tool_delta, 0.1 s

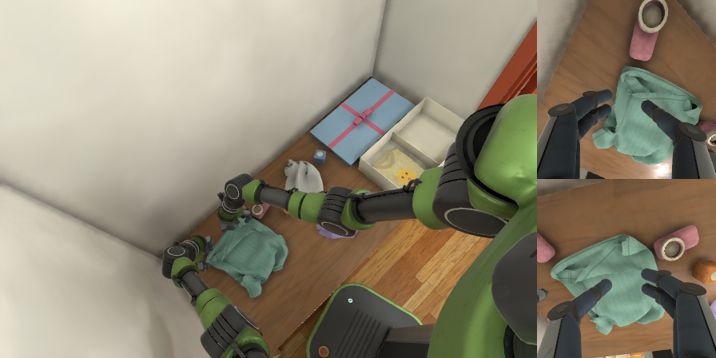R -284 1137 381, 0 100 0, 81 0 59, 40, tips 0 -29 146, 12 28 146, -12 28 146. L -396 1146 264, 0 100 -1, 28 1 96, 40, tips 0 29 145, 12 -28 147, -12 -28 147. Base. Camera 1257, -13 89 43, 99 15 0

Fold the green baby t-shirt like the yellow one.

R499504467500500500499t500500500i500501501m500500500 L498499465500500500500t500500500i500500500m500500500 B500500500
